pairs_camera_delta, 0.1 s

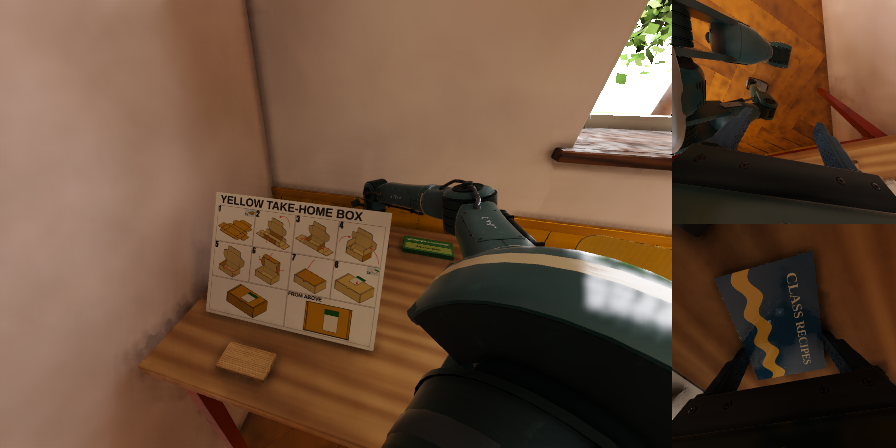R 116 78 818, 0 84 55, 61 -43 66, 99. L -156 339 215, 1 84 54, -73 -36 58, 86. Base. Head -45 33. Camera 522, 0 -84 -54

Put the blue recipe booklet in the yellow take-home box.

R: position x=-2 y=-22 z=-19 rotation rx=-0.3 ry=-0.2 rz=+0.1 grip=-10 | L: position x=+0 y=+0 z=+0 rotation rx=+0.1 ry=+0.0 rz=+0.0 | base forward=+0 left=+0 turn_left=+0.0
